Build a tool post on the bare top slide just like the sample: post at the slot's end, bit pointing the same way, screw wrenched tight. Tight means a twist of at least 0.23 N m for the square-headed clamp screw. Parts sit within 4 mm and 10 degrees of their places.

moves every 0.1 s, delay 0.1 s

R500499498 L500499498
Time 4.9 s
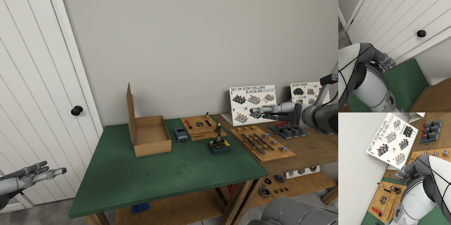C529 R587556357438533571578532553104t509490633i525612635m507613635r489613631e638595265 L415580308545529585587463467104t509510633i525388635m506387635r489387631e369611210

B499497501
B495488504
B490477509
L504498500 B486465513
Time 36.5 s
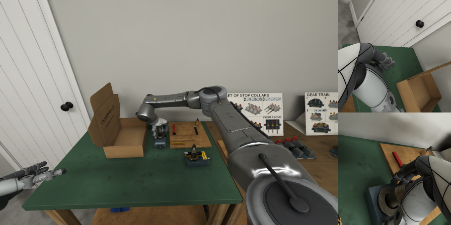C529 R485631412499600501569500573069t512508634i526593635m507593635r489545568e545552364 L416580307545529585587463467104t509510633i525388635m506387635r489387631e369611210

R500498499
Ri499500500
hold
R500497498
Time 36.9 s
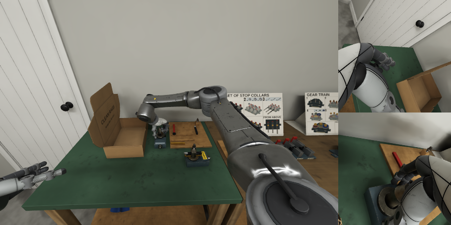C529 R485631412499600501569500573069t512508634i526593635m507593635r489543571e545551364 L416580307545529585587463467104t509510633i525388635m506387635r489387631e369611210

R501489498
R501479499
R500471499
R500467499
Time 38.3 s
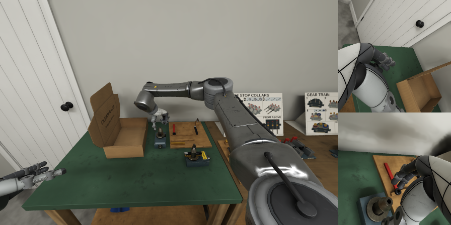C529 R485615412499600501569500573069t512508634i525593635m507593635r489543571e547543363 L416580307545529585587463467104t509510633i525388635m506387635r489387631e369611210

Rt498489501i495513501m498464478
Rt497484499i493514499m499458458
Rt498487498i493511498m501472456
Ri496506498m501490473
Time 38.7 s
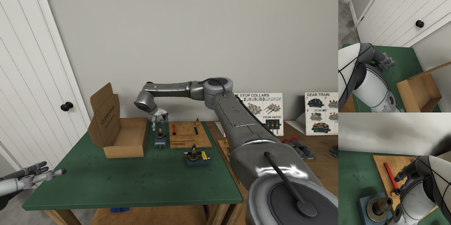C529 R485615412499600501569500573069t509495634i519608636m506551602r489543571e547543363 L416580307545529585587463467104t509510633i525388635m506387635r489387631e369611210

Rm501497490
Rm500499494
Rm500500495
Rm500501497
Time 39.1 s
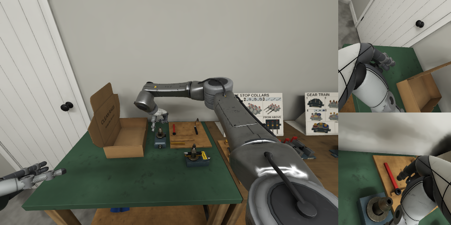C529 R485615412499600501569500573073t509490633i516612634m506546582r489543571e547543363 L416580307545529585587463467104t509510633i525388635m506387635r489387631e369611210

hold
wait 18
R508499496503495501500t501505501i500493501
R516499492507491502500t501508501i500490501
R522497490510488502500t502510501i500489501
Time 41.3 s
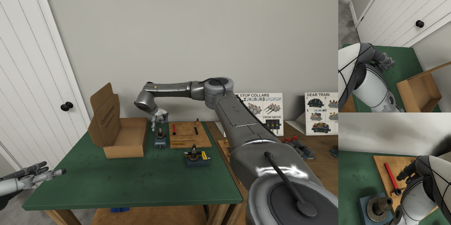C529 R486615412499600502567499575071t509491633i516610635m506547581r489543571e550542362 L416580307545529585587463467104t509510633i525388635m506387635r489387631e369611210

R523497489512487502500t502510500i500490500
R524497488513487502500t502510499i500490497
R525498487512486501500t502509496i500489493e536491489
R528498487509484498500t502509493i500490491
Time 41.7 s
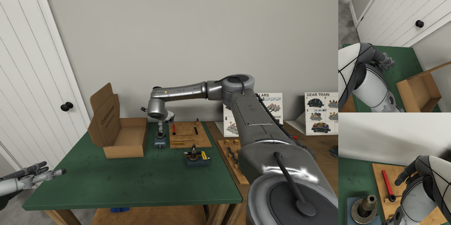C529 R495614409494598518552487584049t511505634i516594635m506547581r489543571e565539360 L416580307545529585587463467104t509510633i525388635m506387635r489387631e369611210

R529497487505483496500t502509490i500491491
R529497488499484494500t502509492i500491495
R527498490493485493500t502510495i501491498
R524500492489486494500t501508498i501490500
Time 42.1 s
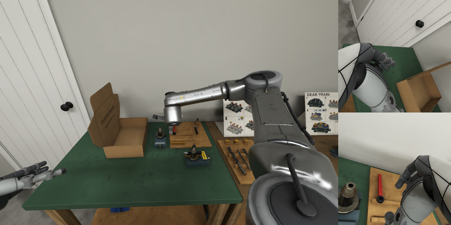C529 R507613404493597524530479593030t514518624i517581624m506547581r489543571e582535353 L415580308545529585587463467104t509510633i525388635m506387635r489387631e369611210

R522502493487486495500t501506500i501495500
R521506493487486496500i501495500
R519510493489487497500t500504500i500496500
R513516495493491498500t501504500
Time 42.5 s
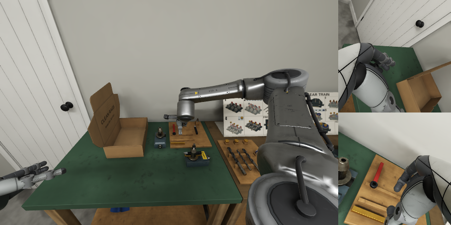C529 R517615400498600507508493599018t516526622i518572624m507547580r489543571e593532347 L415580308545529585587463467104t509510633i525388635m506387635r489387631e369611210

R506520497497495499500t501505500i500498500
R501514499499498500500t500501500
Rt500503499i501495498m500500499
R500499498t500502500i500499500m500500499
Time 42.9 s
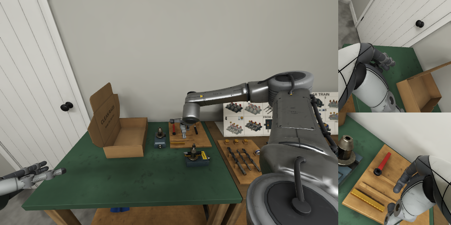C529 R520622399500600500499500600011t516531622i518569624m507547580r489543571e595534345 L415580308545529585587463467104t509510633i525388635m506387635r489387631e369611210

Rt500502500i500498500
Ri499502501m500500501
Ri500501500
R496504499
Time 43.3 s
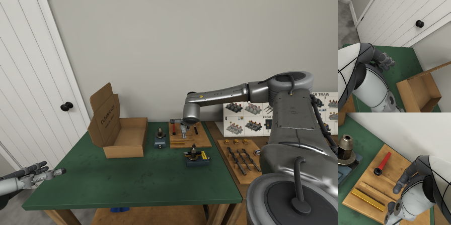C529 R520622399500600500499500600009t517532622i518568624m507547580r489543571e596534345 L415580308545529585587463467104t509510633i525388635m506387635r489387631e369611210

R490514499
R486522499
R486525500e479510515
R490523500
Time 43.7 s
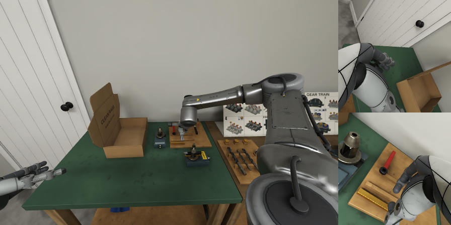C529 R517627399500600500499500600009t517532622i518569624m507547580r489543571e592537349 L415580308545529585587463467104t509510633i525388635m506387635r489387631e369611210

R496518499
R500515498
R500511498500500500500
R500507499
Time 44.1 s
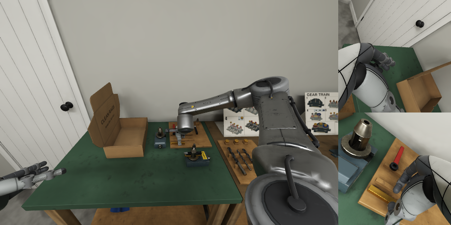C529 R515636399500600500499500600009t517532622i518569624m507547580r489543571e587540352 L416580308545529585587463467104t509510633i525388635m506387635r489387631e369611210

R500502499
hold
hold
hold
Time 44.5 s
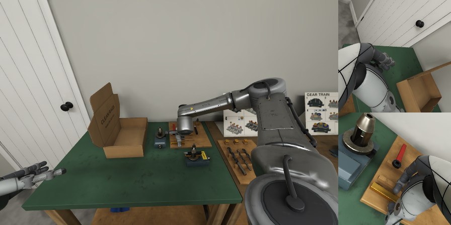C529 R514638399500600500499500600009t517532622i518568624m507547580r489543571e586541352 L415580308545529585587463467104t509510633i525388635m506387635r489387631e369611210

Rt501503500i500497500
R500499499t501505500i500495500
hold
Rt501505500i501495500
Rt501505500i501495500
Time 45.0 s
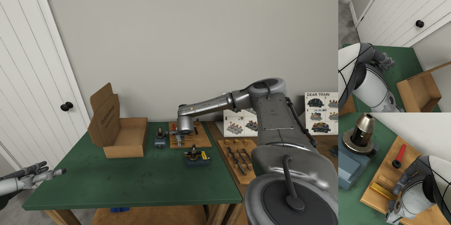C529 R514638399500600500499500600003t517537622i519565624m507547580r489543571e586541352 L415580308545529585587463467104t509510633i525388635m506387635r489387631e369611210

Rt501505500i500499500
Rt501505500
Rt500502499i500497498
Rt500504498i501493497m500500497r500501498
Rt500505497i501492497r500500497
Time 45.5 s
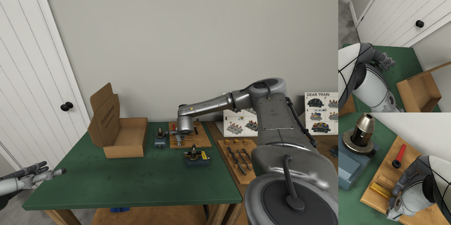C529 R514638399500600500499500600000t518541623i519563624m507547580r489543571e586541353 L415580308545529585587463467104t509510633i525388635m506387635r489387631e369611210

R504499499t500507497i501492497m500500496r500500497
R512499499t501508497i502492497m500500497r500500497
R518499499t501509497m500500497r500500497
R520499499t500509497m500500497r500501497
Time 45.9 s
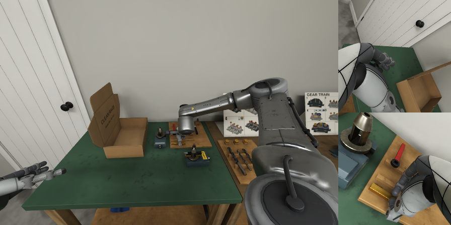C529 R517638399500600500499500600000t518540623i519562624m507547576r489544567e588541352 L416580308545529585587463467104t509510633i525388635m506387635r489387631e369611210

R520499500
R519499500t501508496m500500497r500501497
R519499500
R519499500t501508496m500500497r500501497
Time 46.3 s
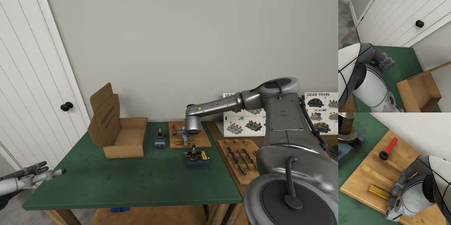C529 R525638400500600500499500600000t518540623i520562624m507547572r489545564e594540348 L415580308545529585587463467104t509510633i525388635m506387635r489387631e369611210

R519499499
R519499499t501508497i500492496m500501498r500501498
R519499500
R518499500
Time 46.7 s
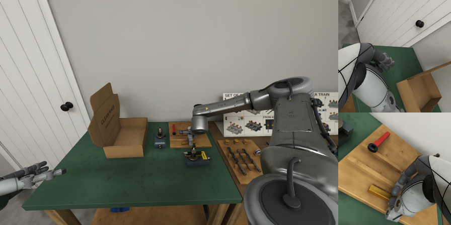C529 R533638400500600500499500600000t518540622i520562624m507547569r489546561e599538344 L415580308545529585587463467104t509510633i525388635m506387635r489387631e369611210

R513499499t501509497m500501499r500501500
R506499499
hold
hold
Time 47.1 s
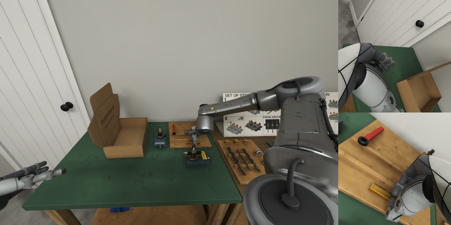C529 R538638401500600500499500600000t518540623i519562624m507549568r489547560e602538342 L415580308545529585587463467104t509510633i525388635m506387635r489387631e369611210

Rt501507497i501494497
Rt500502499i500498499
Rt500499500i500501500
hold
Rt500499500i500502500
